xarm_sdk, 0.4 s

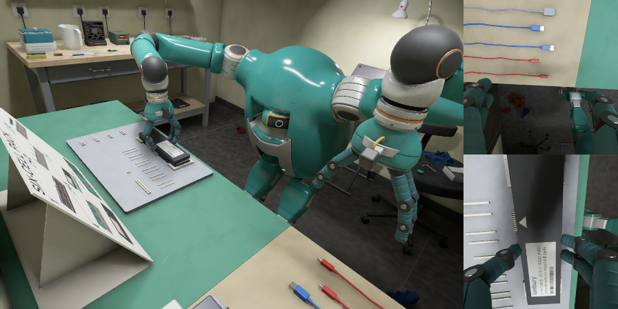R 440 -183 866, -8 1 -100, -100 0 8, 51, tips 0 -34 146, 12 34 147, -12 34 147. L 441 419 1037, 0 0 -100, 0 -100 0, 126, tips 0 75 145, 12 -74 147, -12 -74 147. Base. Camera 855 503 1324, -63 -58 -52, -72 69 10
right.set_servo_cartesian([439.8, -183.4, 866.1, 175.5, 0.5, -90.2])
right.set_gripper_position(346)
right.move_thumb(0.0, -34.5, 145.6)
right.move_index(11.5, 33.9, 146.9)
right.move_middle(-11.5, 33.9, 146.7)
left.set_servo_cartesian([441.3, 418.8, 1036.6, 180.0, 0.0, 0.0])
left.set_gripper_position(850)
left.move_thumb(0.0, 75.1, 145.4)
left.move_index(11.5, -74.1, 146.5)
left.move_middle(-11.5, -74.1, 146.5)
base.move(0.0, 0.0, 0.0)

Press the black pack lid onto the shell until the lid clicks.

right.set_servo_cartesian([439.4, -183.2, 860.8, 178.6, 0.4, -90.1])
right.set_gripper_position(245)
right.move_thumb(0.0, -19.6, 142.6)
right.move_index(11.5, 22.2, 144.9)
right.move_middle(-11.5, 22.1, 144.7)
